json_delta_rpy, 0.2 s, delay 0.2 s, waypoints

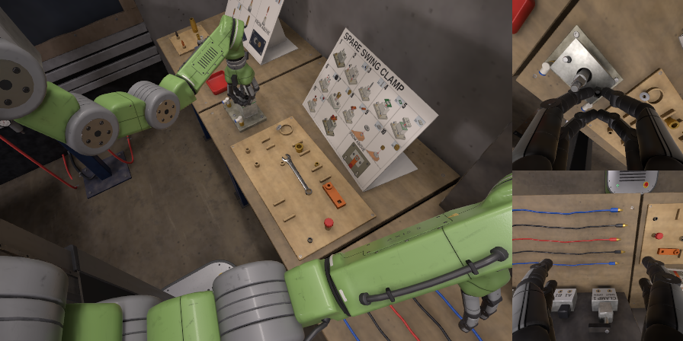R 561 -319 270, 0 0 -100, 0 100 0, 126, tips 18 -74 147, 18 74 147, -18 74 147, -18 -74 147. L 535 427 100, 0 -1 -100, 71 -70 0, 9, tips 19 12 146, 18 -13 146, -18 -6 144, -18 6 144. Base. Camera 299 -316 817, 15 53 -83, 88 -46 -14

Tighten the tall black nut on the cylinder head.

{"right": {"position": {"x": -0.2, "y": -0.8, "z": -0.1}, "rotation": {"roll": 0.0, "pitch": -0.1, "yaw": 0.0}}, "left": {"position": {"x": -1.0, "y": 1.1, "z": 0.1}, "rotation": {"roll": 0.1, "pitch": -0.4, "yaw": -4.0}, "grip": 0.08, "thumb": {"thumb_x": 0.0, "thumb_y": 0.9, "thumb_z": -0.1}, "index": {"index_x": 0.0, "index_y": -1.0, "index_z": 0.0}, "middle": {"middle_x": 0.0, "middle_y": -1.0, "middle_z": 0.0}, "ring": {"ring_x": 0.0, "ring_y": 1.0, "ring_z": 0.0}}, "base": {"forward": 0.5, "left": -0.1, "turn_left": 0.0}}
